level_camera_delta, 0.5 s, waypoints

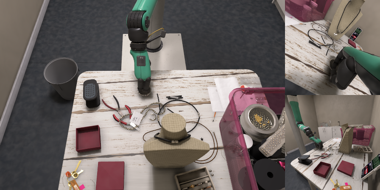R 7 752 492, 0 100 0, 1 0 -100, 0, tips 24 49 133, 28 67 135, 9 55 85. Camera 753, 0 86 50, 100 0 0

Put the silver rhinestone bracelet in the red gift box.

R500480500t500503499i501496498m500500495
